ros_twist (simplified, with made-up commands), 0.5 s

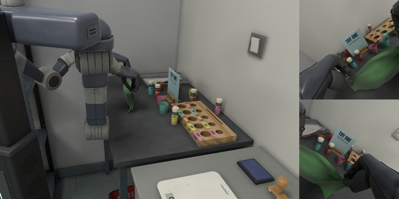R 439 -218 997, 20 -16 -97, 56 -79 24, 0, tips 15 33 124, 21 45 124, 4 45 124, -12 47 122, -28 49 109. L 604 -115 996, 4 -25 -97, -44 86 -24, 0, tips 15 -38 124, 20 -52 125, 4 -52 125, -13 -47 121, -28 -49 109. Base. Camera -564 -559 1451, 87 22 -44, 26 -96 3

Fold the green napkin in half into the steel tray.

right_twist: {linear: {x: 0.000, y: 0.000, z: 0.000}, angular: {x: 0.00, y: 0.00, z: 0.00}}
right_gripper: {position: 0.000}
right_thumb: {thumb_x: 0.000, thumb_y: 0.000, thumb_z: 0.000}
right_index: {index_x: 0.000, index_y: 0.000, index_z: 0.000}
right_middle: {middle_x: 0.000, middle_y: 0.000, middle_z: 0.000}
right_ring: {ring_x: 0.000, ring_y: 0.000, ring_z: 0.000}
right_little: {little_x: 0.000, little_y: 0.000, little_z: 0.000}
left_twist: {linear: {x: 0.000, y: 0.000, z: 0.000}, angular: {x: 0.00, y: 0.00, z: 0.00}}
left_gripper: {position: 0.000}
left_thumb: {thumb_x: 0.000, thumb_y: 0.000, thumb_z: 0.000}
left_index: {index_x: 0.000, index_y: 0.000, index_z: 0.000}
left_middle: {middle_x: 0.000, middle_y: 0.000, middle_z: 0.000}
left_ring: {ring_x: 0.000, ring_y: 0.000, ring_z: 0.000}
left_little: {little_x: 0.000, little_y: 0.000, little_z: 0.000}
cmd_vel: {linear: {x: 0.000, y: 0.000}, angular: {z: 0.000}}
